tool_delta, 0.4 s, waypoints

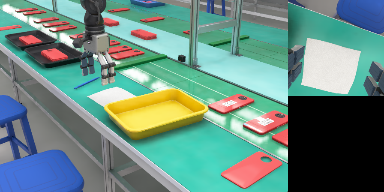R -166 462 1197, 0 100 0, -65 0 76, 109. Camera 1303, -1 41 91, 100 1 0

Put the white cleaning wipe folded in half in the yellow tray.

R464497529500499500456
